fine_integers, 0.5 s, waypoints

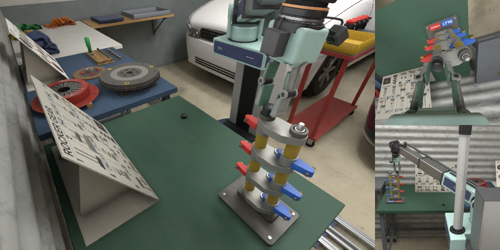R 704 590 1060, 10 -3 -99, 28 96 0, 31. Camera 1031 759 1264, -49 -63 -60, -78 62 -2
70356,58954,106011,4297,30068,-261,3147

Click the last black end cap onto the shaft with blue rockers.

70228,59016,106452,4305,30075,-262,3474
